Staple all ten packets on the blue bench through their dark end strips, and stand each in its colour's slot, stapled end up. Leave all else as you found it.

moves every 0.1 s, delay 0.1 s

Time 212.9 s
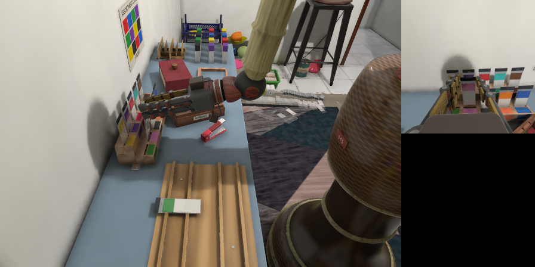C541 R465600397403524502502501600040e561484392

hold
R501501501
hold
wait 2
R502504501
R502507501
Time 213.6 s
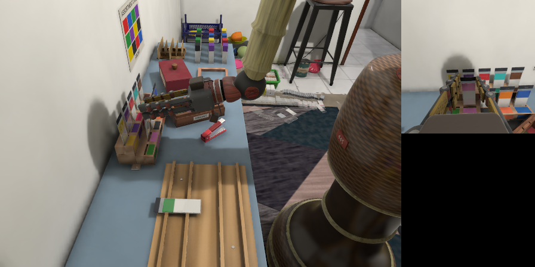C541 R465601397403524502502501600040e561484393

R502507500
R501505500
R501504500
R501504501
R501507501
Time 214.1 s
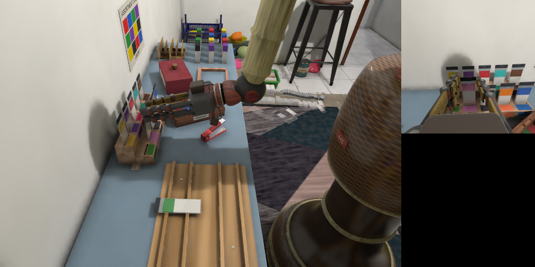C541 R466604397403525502502501600040e560487393

R501510501
R501513500
R501512500
R501510500
R501508501
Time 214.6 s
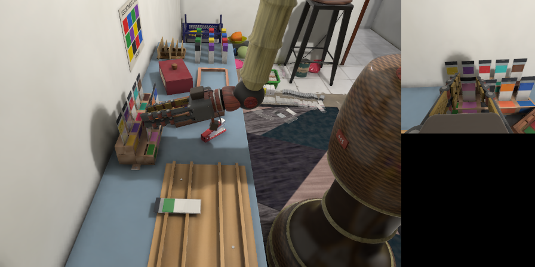C541 R466609397403525502502501600040e558492393

hold
R501502500
hold
hold
R501500501500500500503
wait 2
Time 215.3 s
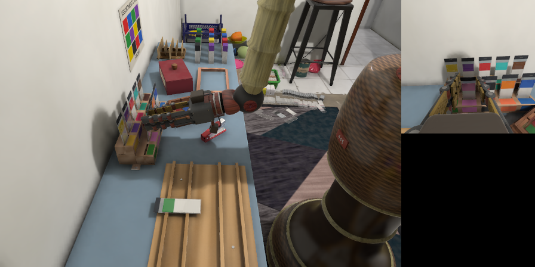C541 R466611397403524502502501600040e557493393

hold
hold
hold
hold
hold
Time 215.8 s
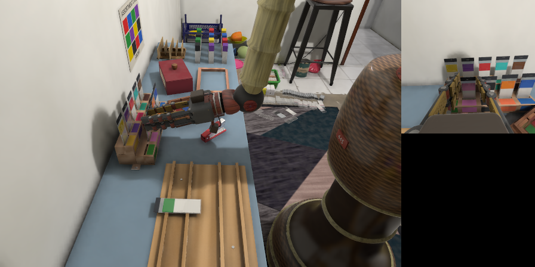C541 R466611397403525502502501600044e558493393

hold
hold
hold
R509497500
R517494498500500499500
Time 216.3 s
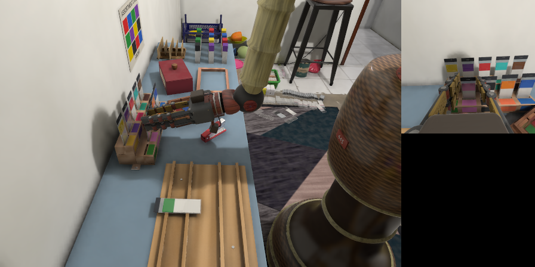C541 R466611397403524502502501600044e558493393

R520493490500500493500
R518496481500500487504
R512499475500500483500
R506503473499499481500
R502504473498498480500
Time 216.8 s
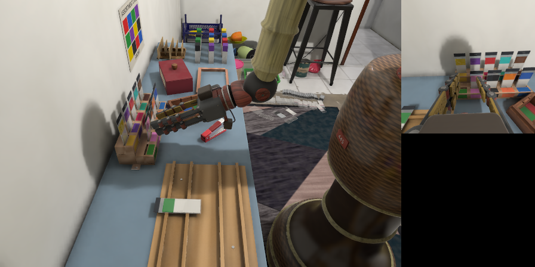C541 R474609388410543502502500600046e563481387

R502504474498498480500
R503503475498498480500
R503504475497498480500
R503504475497498480500
R502504475498498480500
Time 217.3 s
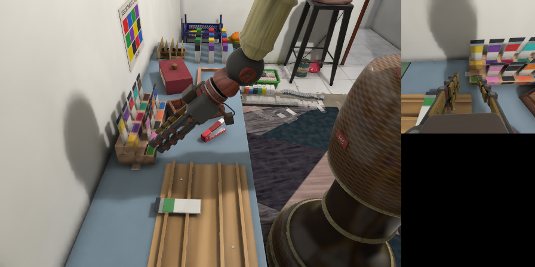C541 R475611374431572497500504600048e566468380

R501505474499499480500
R502505474499500480500
R502505473500500480500
R502505473500500480500
R502506472501500481500
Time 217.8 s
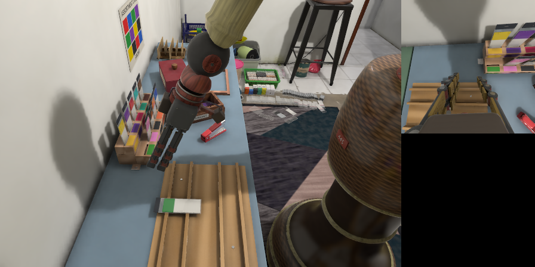C541 R475614360461592495501506600048e564465373

R502506472502501481500
R502506473503501481500
R501507473503500481500
R501510473502500480500
R501512475501500482500
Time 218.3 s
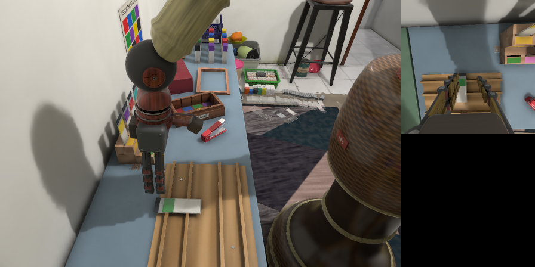C541 R475617344496600500503501600048e554475364

R502516483500500488500
R502517492499500494500
R503511499
R501503501
hold
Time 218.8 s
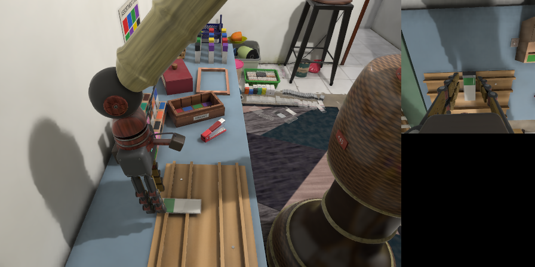C541 R475624338512599500503500600048e547489359

R501500501500500500500
R501501501
hold
R501505502
R501509502
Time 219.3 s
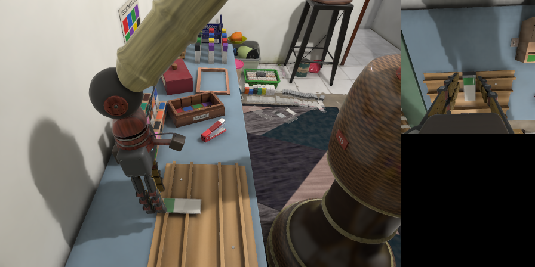C541 R475624338512599500503500600048e547490359

R501513503
R500513502
R501512502
R501509501
hold
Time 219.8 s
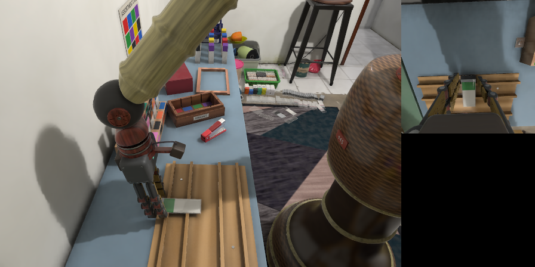C541 R475630339512599500503500600048e545494359

hold
R501500501500500500491
hold
hold
hold
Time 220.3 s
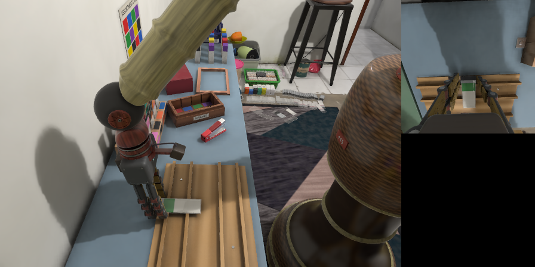C541 R475631339512599500503500600048e545495359

hold
hold
hold
hold
R501493501
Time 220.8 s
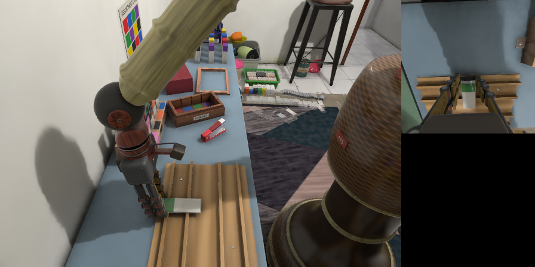C541 R475631339512599500503500600040e545495359

R503485504
R510480515500497501500
R518481528499493501500
R525487539499491500500
R527492544500490500500
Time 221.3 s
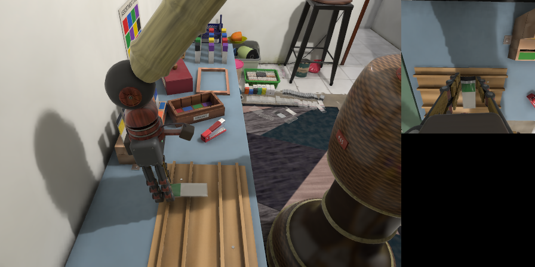C541 R480623347511599500496501600040e548485362

R528497545500489500500
R528497544500489500500
R528497545500489500500
R529496545500489501500
R529496544500489501500
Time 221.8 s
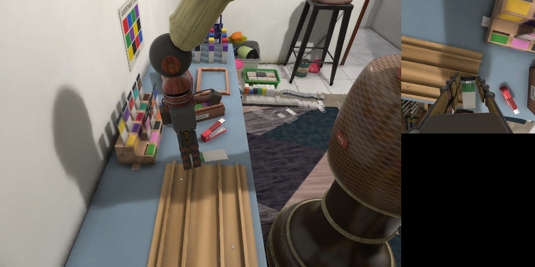C541 R495620370510600501477501597040e555473374

R528496544500489500500
R528497544500489500500
R528497545501489500500
R529497545501489500500
R528496544500489501500
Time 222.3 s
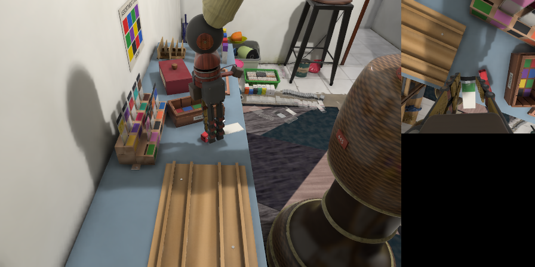C541 R510618393508600503457501590040e562464387

R528497544500490501500
R528497544500490500500
R527500543501489500500
R525507540501490500500
R517521527500493500500
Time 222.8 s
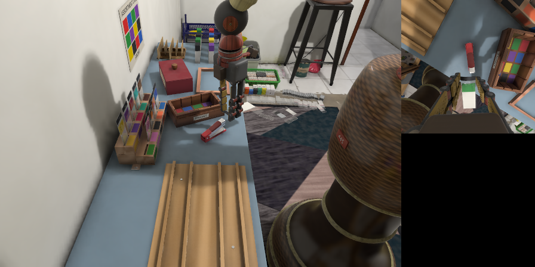C541 R524617417506600504440500580040e570458401

R508531514500496500500
R502531504
R500522500
R500511498
hold
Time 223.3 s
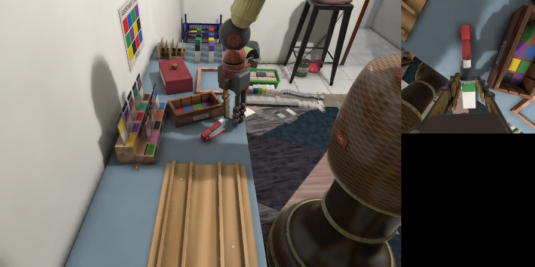C541 R527630422506600504436501577040e566466407

hold
hold
hold
hold
hold
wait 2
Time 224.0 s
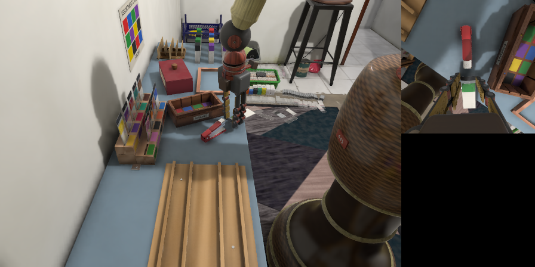C541 R527630422506600504436501577040e566467407

R496501496
R492502493
R488503490
R488504489
R490505490
R493505493500500500508
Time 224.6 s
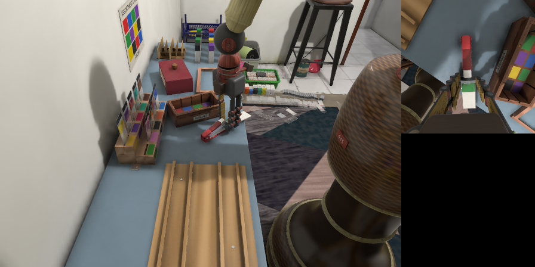C541 R523631418506600504436501577040e563469405

R497504497
hold
R501501500500500501500
hold
hold
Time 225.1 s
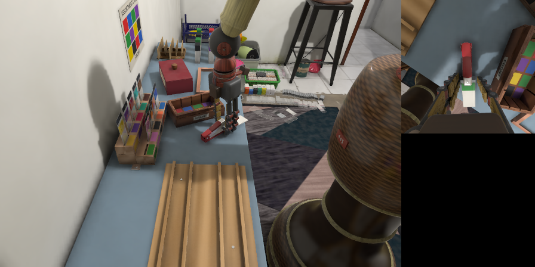C541 R520633417506600504436500577048e562470403

hold
hold
R499490499499500501500
R498479498498499503461
R497471497497499504500
R499472497497500503500
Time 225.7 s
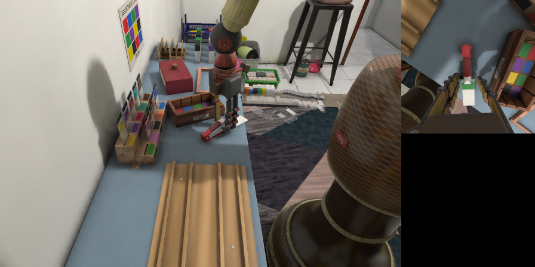C541 R520628416503600503436500577048e564467403

R499482498498500502500
hold
hold
hold
R501500500
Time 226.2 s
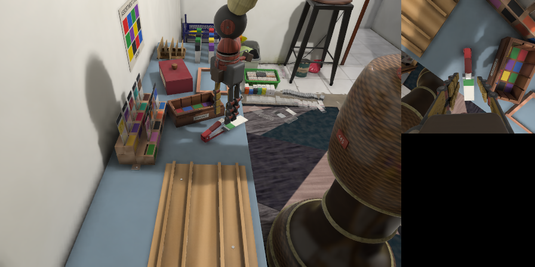C541 R519620415500600500436500576048e569461403

R501500500500500500460
R501500500500500500464
hold
hold
hold
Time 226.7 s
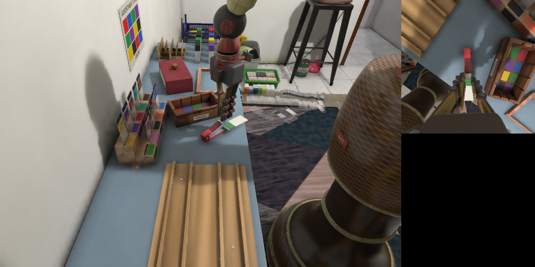C541 R519620415500600500436500576010e569461403

hold
R501501500
R502505501
R504510502
R505513503
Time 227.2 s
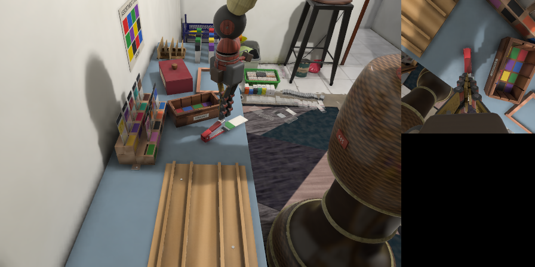C541 R519621415500600500436500576000e568461403

R504514503
R505516502
R506517501
R507518500
R508521499
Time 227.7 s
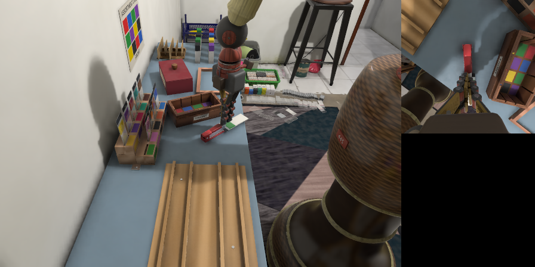C541 R521627417500600500436500576000e566465405

R508520499
hold
hold
R504508499
R500497499
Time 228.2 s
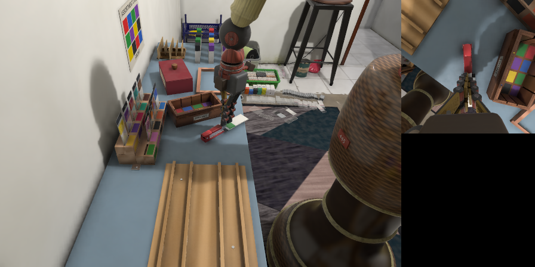C541 R521628417497600499436499576000e566466406

R498486497
R497481495501500499538
R499481497503500496500
R501486500506500493540
R500493501506500494540
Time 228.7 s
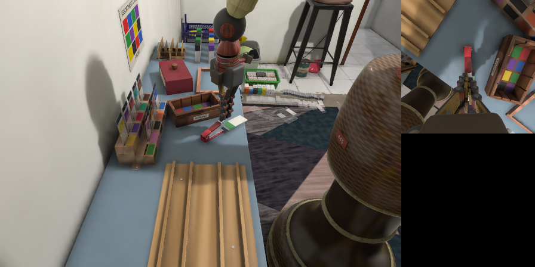C541 R520621415503600502436500577000e568462403

R500498500503500497540
R501501500500500499539
hold
R501500501
hold
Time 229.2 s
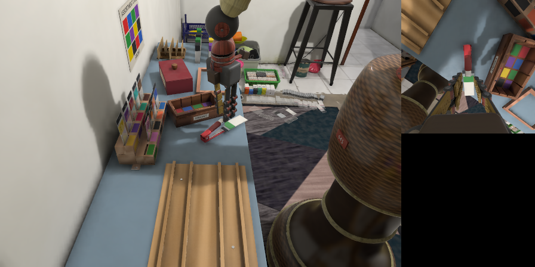C541 R519619416508599506436501576034e567462400

hold
hold
hold
R501505500501500499500
R501511500502500498500
R501520500504500497500
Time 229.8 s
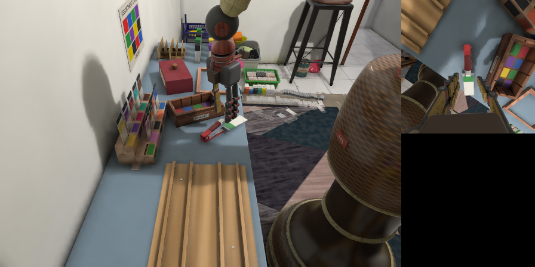C541 R519620416509599507436501577047e566462400

R502525500504500496500
R502523500503499496500
R501518500
R501513500501500500500
R502510500
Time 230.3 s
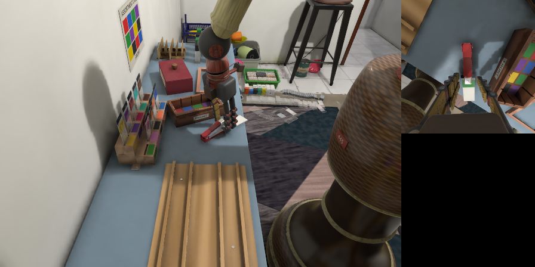C541 R519630416515598512435501576047e559472399

R501506500
hold
hold
R501500500500500500492
hold
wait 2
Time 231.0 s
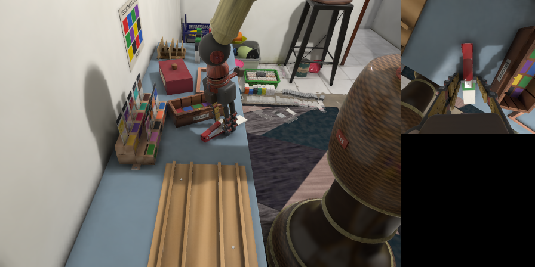C541 R520633416515598512435500576047e558474399

hold
hold
R500500501500500501497
hold
R501501500500500500500
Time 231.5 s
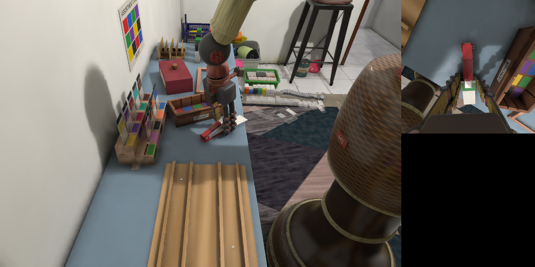C541 R520633416515598512435500576039e558474399

hold
hold
R507497505
R513492511499500501500
R518485515497502504500
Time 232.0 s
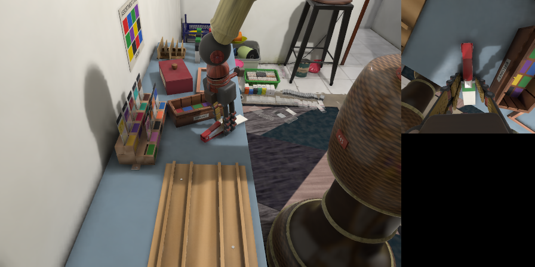C541 R520633416515598512435500576039e559473400

R519477515494503508500
R514466510493505512500
R507458504494507515500
R501455499498508517500
R497457495502509516500
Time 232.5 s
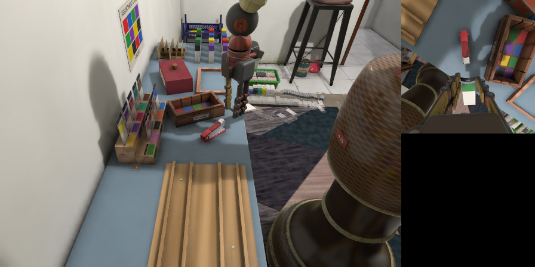C541 R528618422498600503441496581039e575456406

R489466489502509516500
R480479484501509516500
R474490481500509517500
R470495479499509517500
R471497478497508518500
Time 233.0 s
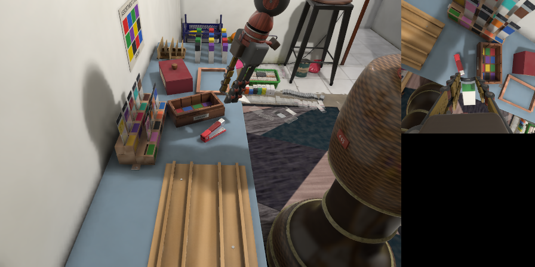C541 R520602416468594508460479589039e588445399

R471497478496508518500
R471497478495507518500
R471498479495506518500
R471499480493505518500
R472499480492504518500
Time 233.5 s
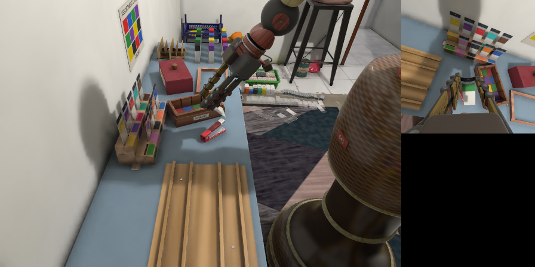C541 R504600405441580509481475595039e586450393

R472499481490502518500
R472499481490501518500
R471499481490501518500
R469499480490501517500e476527495
R468499479491502518500e473528492
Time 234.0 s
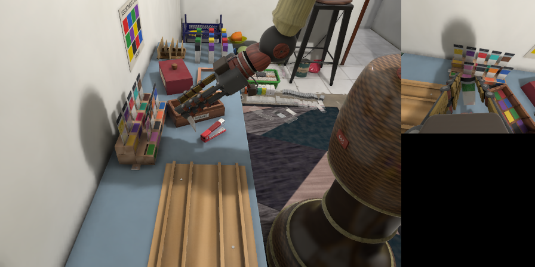C541 R488599395419558502492486599039e578461391

R466500479492503518500
R465502478493504517500
R465502480494505516500
R472507487496503511500
R481509495498501505500
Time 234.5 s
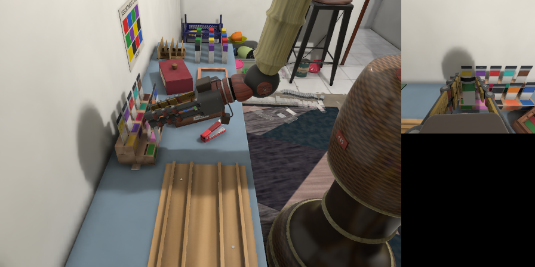C541 R470598384405531501501499600039e565478383

R490506500
hold
R501501501500500500500
hold
R501502501
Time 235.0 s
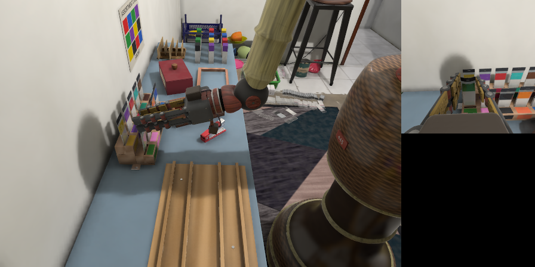C541 R464600383404527502502501600039e562483382

R500505501
R500507501
R501506501
R501504501
R501504501
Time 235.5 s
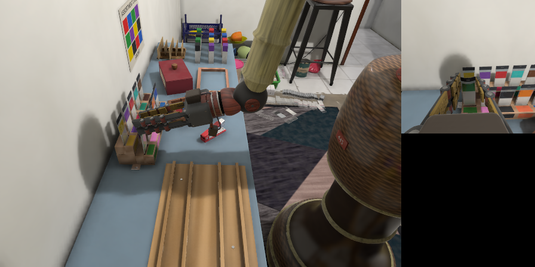C541 R464603382404527502502501600039e561485382

R501505501
R501507501
R501510501
R501512501
R501512501
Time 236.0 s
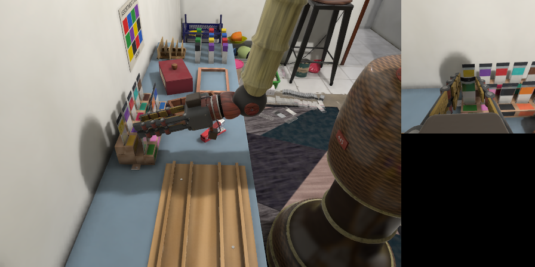C541 R464606383404527502502501600039e560488382

R501511501
R501509501
hold
hold
hold
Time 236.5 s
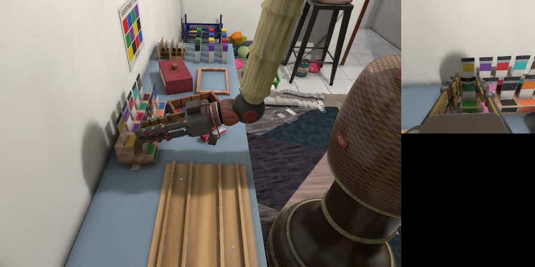C541 R464611383404527502502501600039e558492382

hold
hold
R501500502
R502500502
hold
hold
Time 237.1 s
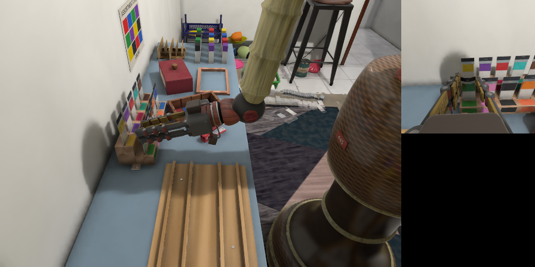C541 R464611383404527502502501600039e558492382

hold
R500501501500500500505
hold
R501500501
hold
hold
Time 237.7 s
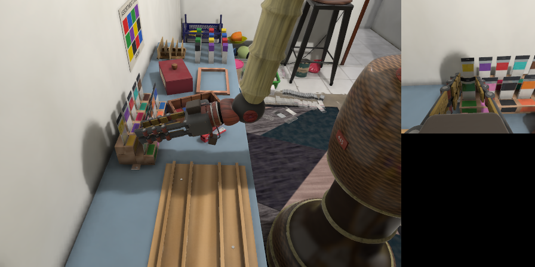C541 R464611383404527502502501600039e558492382

hold
R504500501
R511498501
R520492500
R529485500
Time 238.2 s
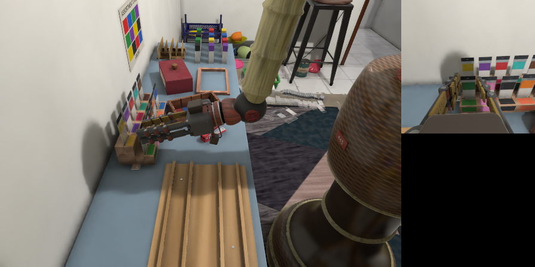C541 R466610383404527502502501600044e559491382

R533478500500500501536
R533472500
R528474500
R519480501
R510490501
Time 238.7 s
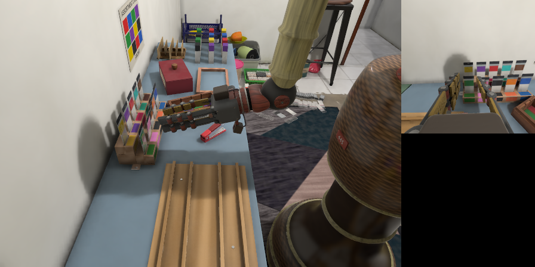C541 R482598382404527502502501600046e568479382

R504497501
hold
hold
hold
hold
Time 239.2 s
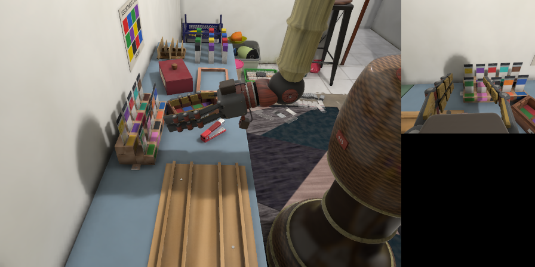C541 R484596382404527502502501600080e570476382

R501500501
hold
hold
hold
hold
